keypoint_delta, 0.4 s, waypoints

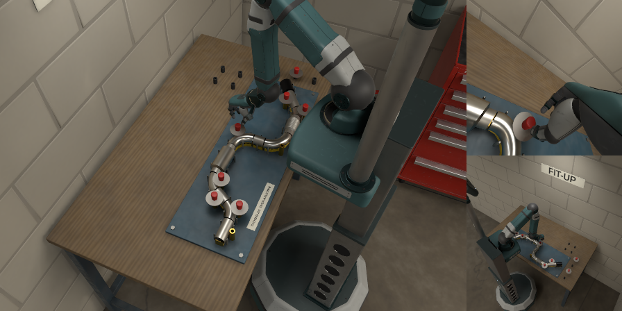R 19 1188 1065, -1 100 0, -74 -1 67, 18, tips 15 24 124, 15 70 126, 6 43 73. Base. Camera 2162, 0 80 60, 100 0 0

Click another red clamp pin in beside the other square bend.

R537487656495500489507500511t500500500i500500500m500501501 B500500500
